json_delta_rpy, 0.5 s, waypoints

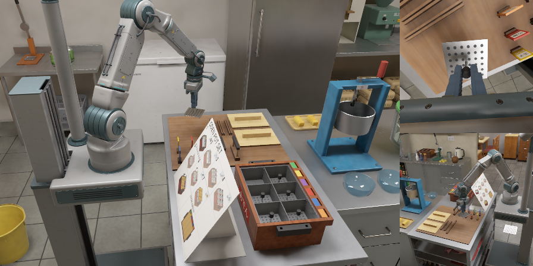R 410 343 180, 0 1 -100, -41 -91 0, 13. Base. Camera 228 -1004 859, 13 84 -52, 99 -15 1

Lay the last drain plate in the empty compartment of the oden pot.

{"arm": {"position": {"x": 111.0, "y": -165.2, "z": 2.0}, "rotation": {"roll": 0.0, "pitch": 0.0, "yaw": -29.1}, "grip": 0.00}, "base": {"forward": 0.1, "left": 0.0, "turn_left": 0.0}}
